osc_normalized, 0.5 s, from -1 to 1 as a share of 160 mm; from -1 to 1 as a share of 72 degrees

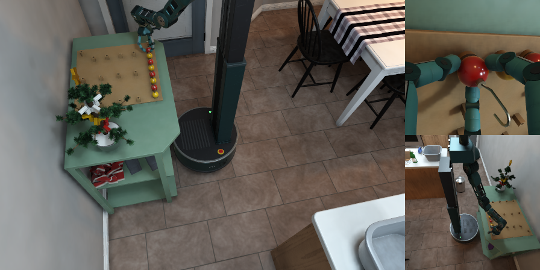R 332 -321 857, 0 39 -92, 34 87 37, 33, tips 0 -24 152, 22 13 152, -22 12 152. Base. Camera 288 1121 2048, -12 -52 -85, -98 20 2

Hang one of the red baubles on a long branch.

[-0.002, 0.005, 0.012, -0.119, -0.016, 0.079, 0.75, 0.000, 0.000, 0.000, 0.000, 0.000, 0.000, 0.000, 0.000, 0.000, 0.000, 0.000, 0.000]
